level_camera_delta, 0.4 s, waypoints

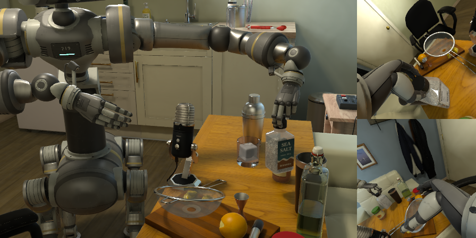R -161 321 954, 77 46 45, 50 0 -86, 81, tips 12 -10 103, 18 89 104, 3 90 105, -11 90 102, -23 86 87. L 294 404 1064, 0 100 0, 51 1 86, 31, tips 12 -16 104, 21 -60 105, 6 -60 105, -9 -36 47, -18 -35 43. Camera 1253, -1 34 94, 100 3 0

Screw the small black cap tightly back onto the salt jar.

R500499500500500500500t500500500i500500500m500500500r500500500l499502498 L510571501500469499485t505469489i497516495m499513496r500500500l500500500
